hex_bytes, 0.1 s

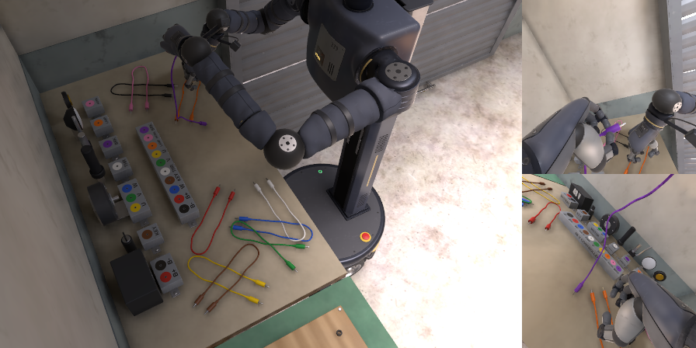R -203 1095 1118, -2 100 -2, -72 -3 -69, 16, tips 17 25 106, 17 69 108, 6 44 75, -10 40 66, -21 39 60. L -210 865 1034, 2 87 49, 69 34 -64, 1, tips 19 -35 106, 19 -56 108, 6 -45 62, -10 -44 56, -22 -42 51. Base. Camera 1214, 0 82 57, 100 0 0

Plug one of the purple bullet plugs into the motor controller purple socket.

8007FB80A8267FF800D608008008008008008008008008008008008008008008007CB7E180A800800800FFF800800800800800800800800800800800800800800800800800800
